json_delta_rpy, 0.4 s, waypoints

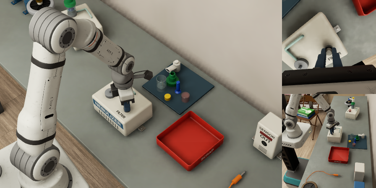R 441 112 930, 0 0 -100, -37 -93 0, 15. Base. Camera -69 -832 2229, 34 56 -76, 82 -57 -5

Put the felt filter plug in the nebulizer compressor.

{"arm": {"position": {"x": 0.1, "y": 0.0, "z": -1.2}, "rotation": {"roll": 0.0, "pitch": 0.1, "yaw": 0.1}, "grip": 0.25}}
